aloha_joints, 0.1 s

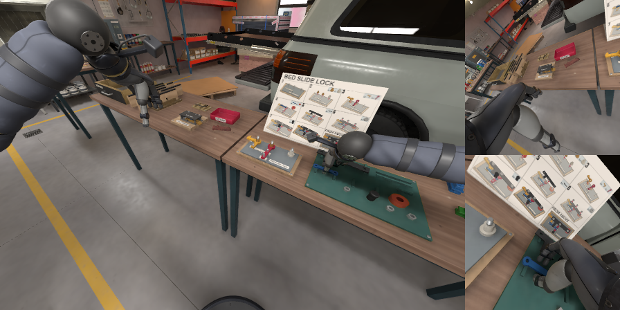R joints 116 69 -125 115 52 -73 91, 533 -393 23, 5 -3 -100, 80 -60 6, 26, tips 15 26 125, 24 67 125, 6 67 125, -10 41 66, -21 39 59. L joints 99 43 -64 98 71 -98 49, 574 203 249, 0 0 -100, -100 0 0, 96, tips 15 12 123, 21 -106 124, 4 -106 125, -13 -107 122, -28 -104 102. Torso joints 622. Base. Camera 134 -6 454, 75 -5 -66, -6 -100 0
[1.725, 0.751, -1.113, 1.708, 1.233, -1.719, 0.851, 1.00, 0.015, 0.012, 0.123, 0.021, -0.106, 0.124, 0.004, -0.106, 0.125, -0.013, -0.107, 0.122, -0.028, -0.104, 0.102, 2.016, 1.202, -2.175, 2.004, 0.910, -1.276, 1.592, 0.28, 0.015, 0.026, 0.125, 0.024, 0.067, 0.125, 0.006, 0.067, 0.125, -0.010, 0.041, 0.066, -0.021, 0.039, 0.059, 0.622, 0.000, 0.000, 0.000]

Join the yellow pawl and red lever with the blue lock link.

[1.725, 0.750, -1.113, 1.708, 1.233, -1.719, 0.851, 1.00, 0.015, 0.012, 0.123, 0.021, -0.106, 0.124, 0.004, -0.106, 0.125, -0.013, -0.107, 0.122, -0.028, -0.104, 0.102, 2.005, 1.201, -2.176, 2.002, 0.901, -1.269, 1.601, 0.20, 0.015, 0.030, 0.125, 0.024, 0.062, 0.125, 0.006, 0.062, 0.125, -0.010, 0.040, 0.065, -0.022, 0.039, 0.058, 0.622, 0.000, 0.000, 0.000]
